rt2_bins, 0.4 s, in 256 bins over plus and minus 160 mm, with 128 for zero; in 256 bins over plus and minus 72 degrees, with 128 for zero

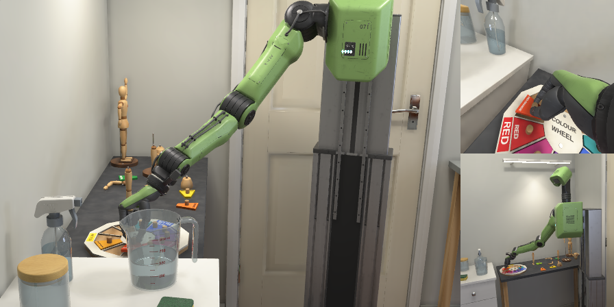R 601 -487 51, 33 12 -94, 44 -90 4, 2, tips 16 35 124, 16 59 125, 7 45 63, -11 43 55. Base. Camera 1838 137 651, -93 -28 -26, -29 96 2

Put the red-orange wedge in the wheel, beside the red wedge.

0 128 128 125 127 126 130 255 128 128 128 128 128 128 128 128 128 128 128 128 128 128 128
